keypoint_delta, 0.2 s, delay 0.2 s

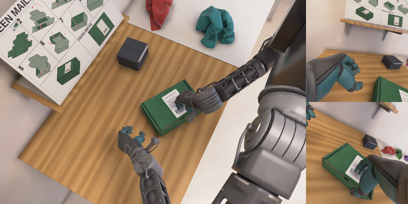R 94 1030 437, 9 99 -12, -61 15 78, 48, tips 15 15 124, 24 79 126, 6 79 125, -10 40 66. L -105 976 332, 20 74 64, 96 -1 -29, 28, tips 16 -26 124, 24 -69 125, 7 -69 125, -10 -40 66. Base. Camera 1138, -4 91 42, 100 4 0

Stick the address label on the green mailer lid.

R505517494503500497497501504t500499500i500500500m500500500r500500500 L500501500497499501505499499t500500500i500500500m499500500r500500500 B500500500
